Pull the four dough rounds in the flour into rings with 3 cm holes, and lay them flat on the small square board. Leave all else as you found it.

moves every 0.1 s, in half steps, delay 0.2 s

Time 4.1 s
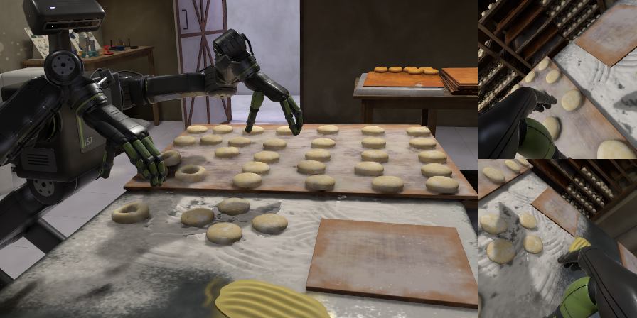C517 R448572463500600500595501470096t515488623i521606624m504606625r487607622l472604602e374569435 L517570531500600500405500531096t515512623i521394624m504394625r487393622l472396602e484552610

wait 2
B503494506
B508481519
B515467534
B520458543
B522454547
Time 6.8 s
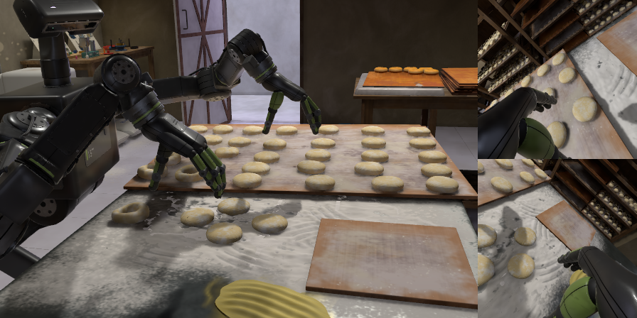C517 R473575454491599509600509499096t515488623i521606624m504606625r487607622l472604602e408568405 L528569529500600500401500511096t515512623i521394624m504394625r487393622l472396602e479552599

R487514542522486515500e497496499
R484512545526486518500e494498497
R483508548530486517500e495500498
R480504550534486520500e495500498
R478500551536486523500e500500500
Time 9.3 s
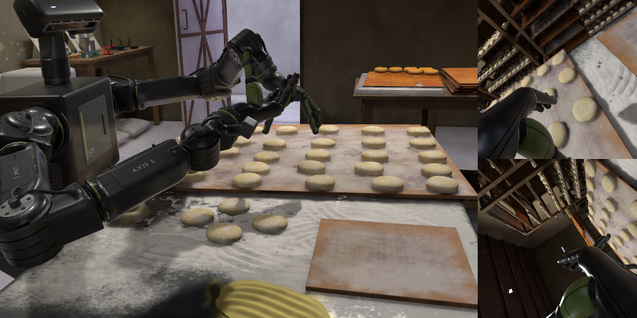C517 R520528480533418546571554545096t515488623i521606624m504606625r487607622l472604602e422574411 L528570529500600500401500511096t515512623i521394624m504394625r487393622l472396602e479552599

R557562512530514570500e535512522
R540578523524510571500e536508523
R525586532519506572500e532504521
R510592538518504573500e533502523
R496592534517504575500e534498524
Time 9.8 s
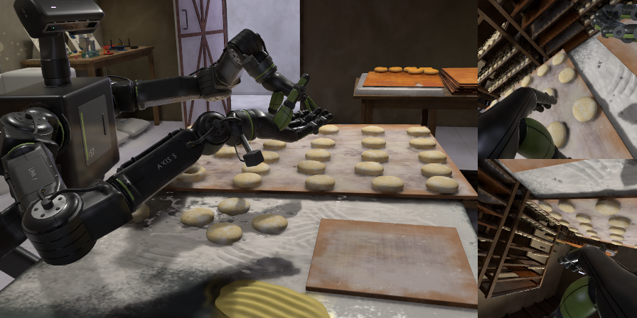C517 R537552483588456519527578557096t515488623i521606624m504606625r487607622l472604602e432576417 L528570529500600500401500511096t515512623i521394624m504394625r487393622l472396602e479552599

R488588523522508580500e531496522
R484578504532518585500
R483560486538530584500
R484540475541536578500
R483524473541540569500
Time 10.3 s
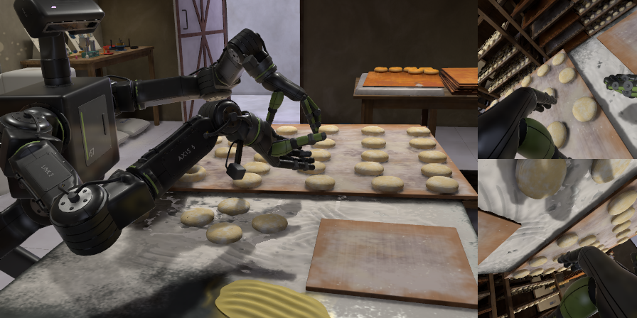C517 R534576484596528501482560578096t515488623i521606624m504606625r487607622l472604602e439574422 L528570529500600500401500511096t515512623i521394624m504394625r487393622l472396602e479552599

R478514473537542562500
R476506477532540558500
R474500482530538554500e514478508
R473494488528536551500e510480506
R472492491524532546500e510480506
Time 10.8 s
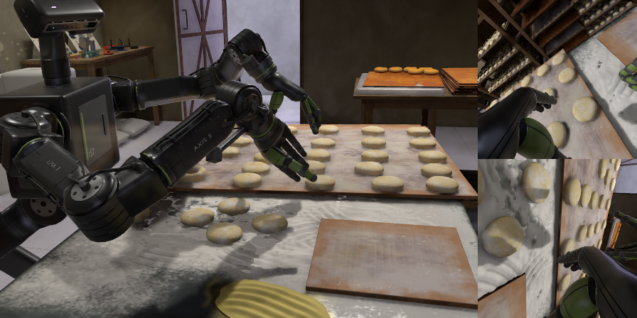C517 R528581477567574488491524597096t515488623i521606624m504606625r487607622l472604602e443569425 L528570529500600500401500511096t515512623i521394624m504394625r487393622l472396602e479552599

R471488493522530543500e511484508
R472484495518528540500
R473484497516524537500
R476484498514520533500
R478484498512518530500
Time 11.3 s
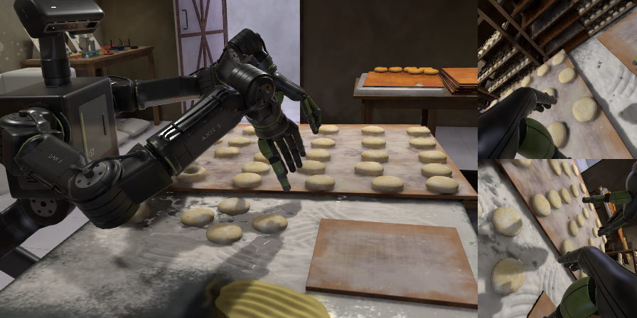C517 R519579475528596491513505599096t515488623i521606624m504606625r487607622l472604602e446565426 L528570529500600500401500511096t515512623i521394624m504394625r487393622l472396602e479552599

R481484499509516525500
R482484501509512520500
R485486502507510517500
R489488501505508513500
R492492502503506510500
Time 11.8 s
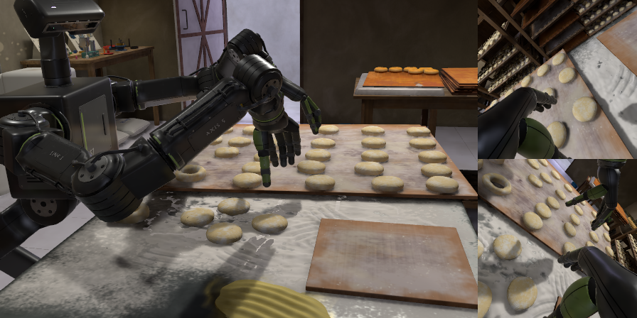C517 R513576474505600499526500597096t515488623i521606624m504606625r487607622l472604602e447563427 L528570529500600500401500511096t515512623i521394624m504394625r487393622l472396602e479552599

R494494501501502506500
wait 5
R497496504
hold
hold
hold
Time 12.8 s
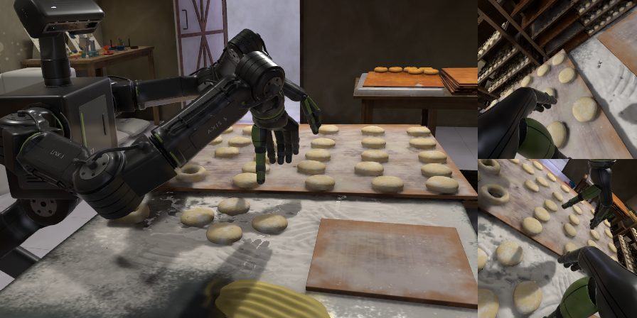C517 R512574475500600500528500596096t515488623i521606624m504606625r487607622l472604602e447562427 L528570529500600500401500511096t515512623i521394624m504394625r487393622l472396602e479552599

Rm500499500
Ri498500500m500488501r500494501l500499501
Ri496500500m500457488r500467498l502482507
Ri495500500m501442464r502438474l505451500
Ri496500500m502454454r502443453l507437474
Rm502478464r503467451l505454452
Rm501495484r502492471l504482460
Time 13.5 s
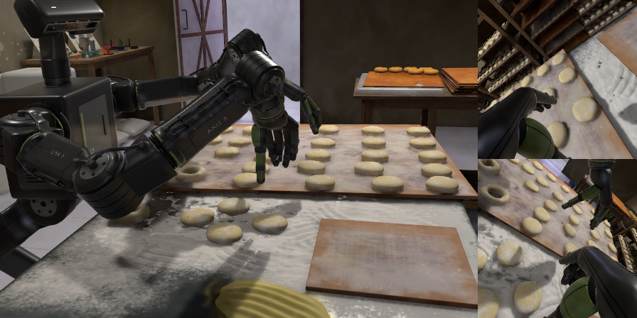C517 R512574475500600500528500596074t515488623i516605624m505549594r488547599l475556603e447562427 L528570529500600500401500511096t515512623i521394624m504394625r487393622l472396602e479552599

Rm501498493l500499479
Rm500500495l501500496
R497502504t500510501i500485501r500501496l500501497 L496498509
R497514504t500512502i500483502 L493496524
R498526501499502498500t500513501i500485501l500501498 L492494543
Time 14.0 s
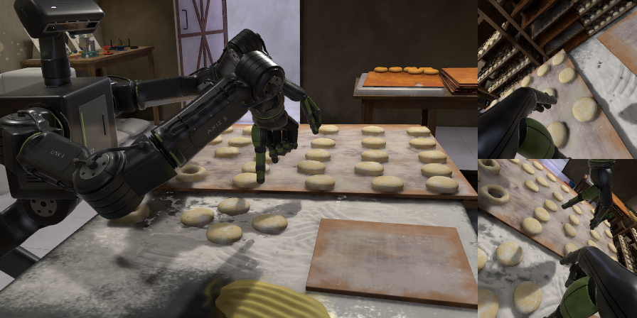C517 R512575475500600500528500596063t515493624i515597625m506544574r490540568l479539561e447563427 L528570530500600500401500511096t515512623i521394624m504394625r487393622l472396602e479552599

R498530501t500512500i500488500 L490492556
R498530501t500510500i500489500r500500499 L489492563
R499534503t500511500i500489500 L488492564
R499534503t500511500i500488500 L488492564
R498530501t500510500i500488500 L488492564
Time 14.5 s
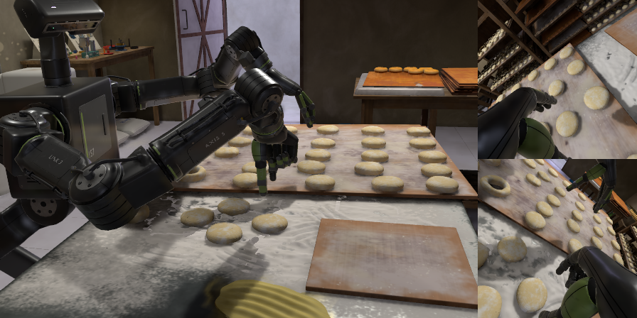C517 R512585475500600500529500596036t515510625i515578626m506544574r490540566l479539560e445568426 L525568546501600499401501511096t515512623i521394624m504394625r487393622l472396602e477554612

R498526501t500509500i500488500 L488492564
R498524501t500509500i500487500 L488492564e478500551
R498522501t500510500i500488500 L488492561e478498547
R498518501t500511500i500493500 L489492554e480502539
R498516501t500512500i501496500 L490494544e482506533
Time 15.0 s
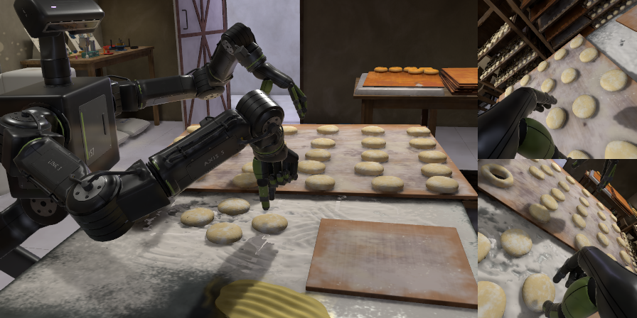C517 R512592475500600500529500596012t515525625i516559626m506544574r490540566l479539560e443571425 L523566563501600500401501510096t515512623i521394624m504394625r487393622l472396602e471555627

R498516501t500503499i501496499 L494496531e486500524
R498512501t501512496i502486495m500500498r500500498l500500499 L496496518e492500514
Rt500503499i500498499m500500501r499500500l501500500
Rt501514496i502490496m500500499r500500498l500500499
Rt502521492i503484491m500500497r500500497l500500497 L498498501
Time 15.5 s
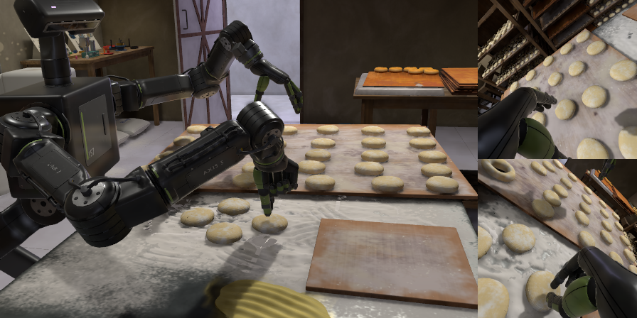C517 R512595475500600500529500596000t516536623i517551624m506544574r490540565l479539559e442573425 L522566569501600500401501511096t515512623i521394624m504394625r487393622l472396602e468555632

Rt503526488i505476487m500500497l501500497
Rt499497502i498507502m500500502r500500502l500500501
Rt500496501i499505501m500500502r500500503
Rt500495502i499509503m500500503r500500502l500500502 L497496502
Ri499505502r500500501l500500501
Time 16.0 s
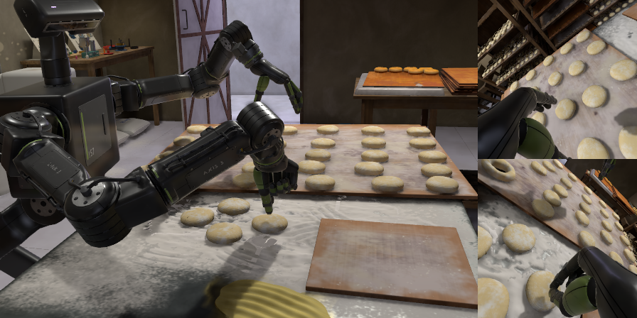C517 R512595475500600500529500596000t515539623i517553624m506544573r490540565l479539558e442573425 L522566569500600500401501510096t515512623i521394624m504394625r487393622l472396602e468555632

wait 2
Rt500501500
hold
R497506506
R496516514
R497528511
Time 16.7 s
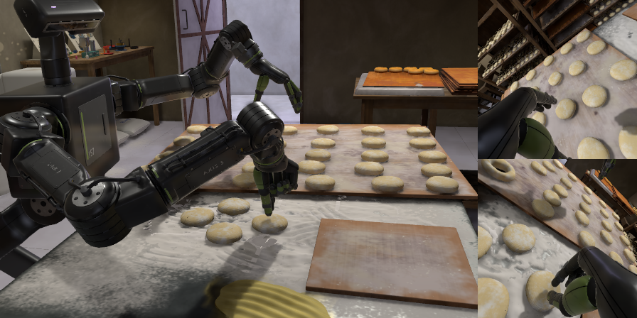C517 R512597476500600500529500596000t515536624i516558626m506544574r490540566l478539559e442574425 L522565569501600500401501510096t515512623i521394624m504394625r487393622l472396602e468555632

R497534504
R500536500
R499540498498500501500t501500500i500500499
R499540498i500499499
R496540497t501499501
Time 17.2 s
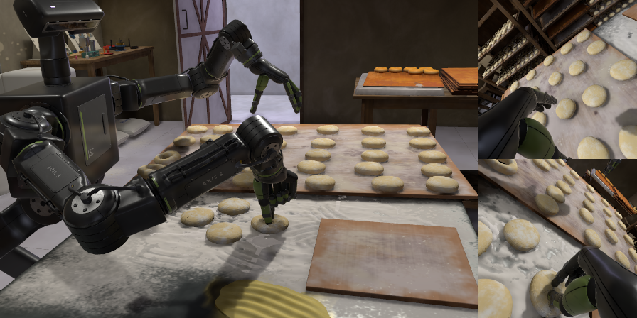C517 R512603477502600501529499596000t514537624i516557625m506544574r490540566l478539559e442577425 L521565569501600500401501510096t515512623i521394624m504394625r487393622l472396602e468555632

R496538497
R498538497t501506499i501493498m500500498r500500499l501500499
R498538497t502513495i502486495m500500497r500500497l501500497
R497538495t503516494i503483493
Rt502513495i502486494m500500497r500500497e494508497
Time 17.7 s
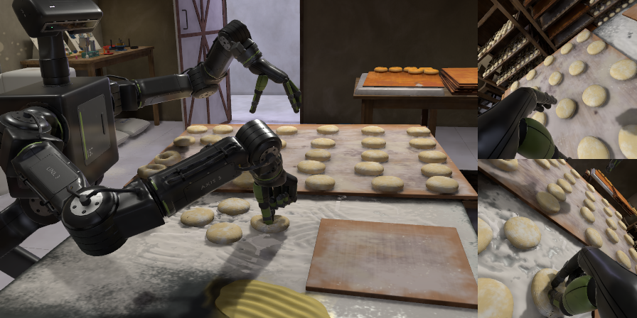C517 R512604477502600501529499596000t514539623i516555625m506544573r490540565l479539558e441578425 L521565569501600500401501510096t515512623i521394624m504394625r487393622l472396602e468555632

Rt502511496i502488495r500500498l500500498
Rt502507498i501491497r500500499l500500499
R497534495t501499500i500499499m500500502r500500502l500500502
Rt501493502i499506501m500499503l500500504
Rt501492502i499507501m500499503l500500503
Rt501492502i499507501m500500502r500500502l500500502
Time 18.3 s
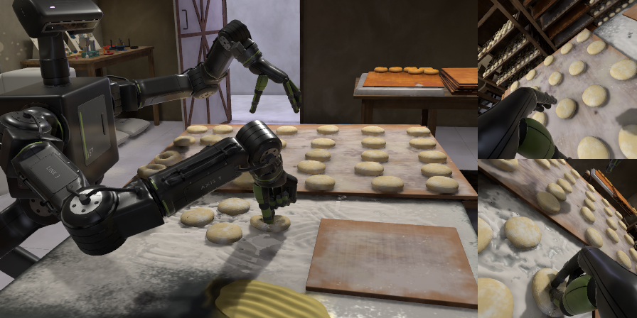C517 R512604477502600501529499596000t514540623i516555624m506544571r490540563l479539557e441577425 L521565570501600500401501510096t515512623i521394624m504394625r487393622l472396602e468555632

Rt502487502i499511502
Rt502485502i498513502
R498530497t502482502i498516502
Rt502478502i498521502
R495528496t502477502i498522502
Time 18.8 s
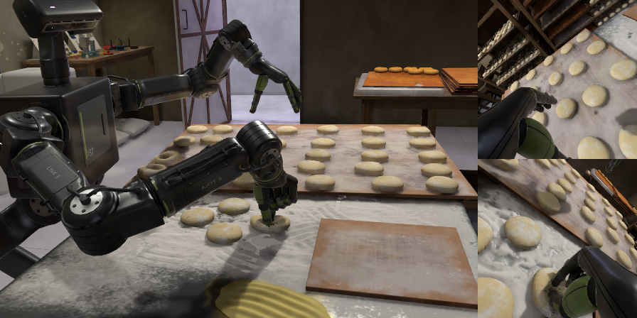C517 R512604477502600501529499596002t515535622i516558623m506544574r490540566l479539560e441577425 L521565569501600500401501510096t515512623i521394624m504394625r487393622l472396602e468555632

R495526496t502471502i498528502
R495524496t502472502i498527502
R498522497t502467500i499533500
R498522497
Rt502468497i501533496
